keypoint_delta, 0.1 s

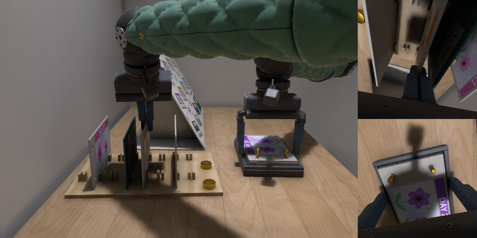R 196 251 665, 0 100 0, -100 0 6, 110. L -71 195 671, 0 94 34, -100 0 -2, 2. Base. Camera 1092, 0 26 96, 100 1 0

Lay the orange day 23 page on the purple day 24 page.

R500496500500501501500501501 L500497501504499499495500499 B500500500
